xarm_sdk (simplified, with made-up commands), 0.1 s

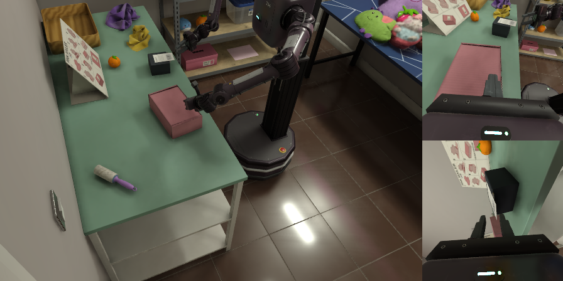R 481 -310 873, 90 40 -18, -20 3 -98, 30. L 596 168 913, 11 -82 -56, -99 -13 0, 0. Base. Camera 1025 1328 2015, -29 -60 -75, -92 39 4
right.set_servo_cartesian([481.3, -309.6, 873.4, -100.3, 6.1, -67.3])
right.set_gripper_position(235)
left.set_servo_cartesian([596.3, 167.7, 913.1, -179.8, -56.0, -82.4])
left.set_gripper_position(0)
base.move(0.0, 0.0, 0.0)

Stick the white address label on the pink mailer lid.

right.set_servo_cartesian([508.4, -297.1, 861.4, -100.4, 6.1, -67.4])
left.set_servo_cartesian([596.0, 168.0, 912.8, -180.0, -56.0, -82.3])
left.set_gripper_position(1)
base.move(0.0, 0.1, 0.0)
